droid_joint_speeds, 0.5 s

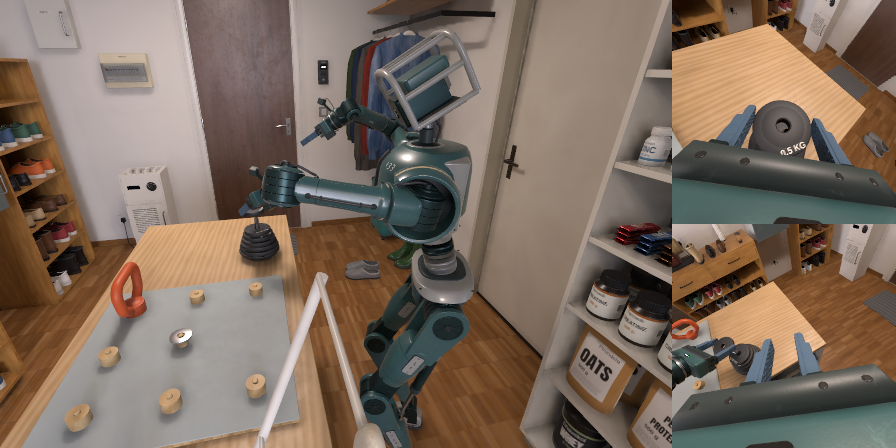R joints 132 82 -98 132 -106 75 54, 444 -312 374, 82 1 -57, 0 -100 -1, 30. L joints 102 14 -109 94 -132 45 75, 583 -70 189, 69 -39 -61, -50 -87 0, 76. Torso joints 425. Base. Camera 129 967 632, 14 -90 -42, -99 -15 -1

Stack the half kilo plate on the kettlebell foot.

[0.00, 0.00, 0.00, 0.00, 0.00, 0.00, 0.00, 0.73, -0.18, -0.08, -0.05, -0.08, -0.24, -0.01, 0.14, 0.44, 0.000, 0.000, 0.000, 0.000]
